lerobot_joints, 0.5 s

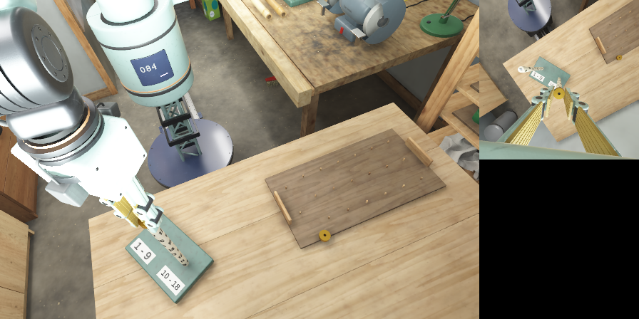R joints 7 39 101 0 40 -147, 802 -92 320, 0 0 -100, 63 78 0, 28. Torso joints 240. Camera 1100 46 805, -57 12 -81, 36 93 -12
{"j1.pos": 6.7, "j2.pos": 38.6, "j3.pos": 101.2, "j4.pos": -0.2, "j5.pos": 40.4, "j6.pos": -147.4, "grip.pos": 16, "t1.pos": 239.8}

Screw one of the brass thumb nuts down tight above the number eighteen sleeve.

{"j1.pos": 6.8, "j2.pos": 38.6, "j3.pos": 101.1, "j4.pos": 0.0, "j5.pos": 40.5, "j6.pos": -116.1, "grip.pos": 0, "t1.pos": 239.8}
